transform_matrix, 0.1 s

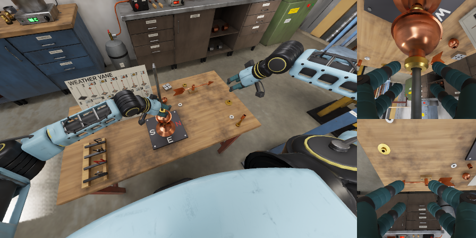R 440 -423 293, 50 0 -87, 0 100 0, 33, tips 19 -25 131, 19 24 131, -19 24 131, -19 -25 131. L 490 -78 215, 36 -56 -75, 84 54 0, 43, tips 18 29 131, 19 -30 131, -19 -29 131, -19 29 131. Base. Camera 118 -25 679, 51 -18 -84, -34 -94 0
right matrix: -0.867 0.000 0.498 0.440 0.000 1.000 -0.001 -0.423 -0.498 -0.001 -0.867 0.293; gripper: 0.033; thumb: 0.019 -0.025 0.131; index: 0.019 0.024 0.131; middle: -0.019 0.024 0.131; ring: -0.019 -0.025 0.131
left matrix: -0.404 0.840 0.361 0.490 0.626 0.542 -0.561 -0.078 -0.667 0.000 -0.745 0.215; gripper: 0.043; thumb: 0.018 0.029 0.131; index: 0.019 -0.030 0.131; middle: -0.019 -0.029 0.131; ring: -0.019 0.029 0.131
base: 0.000 0.000 0.000

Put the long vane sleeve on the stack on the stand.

right matrix: -0.867 0.044 0.497 0.437 0.038 0.999 -0.022 -0.434 -0.497 0.000 -0.868 0.285; gripper: 0.031; thumb: 0.019 -0.023 0.131; index: 0.019 0.022 0.131; middle: -0.019 0.021 0.131; ring: -0.019 -0.022 0.131
left matrix: -0.404 0.840 0.362 0.483 0.626 0.542 -0.561 -0.066 -0.667 0.000 -0.745 0.221
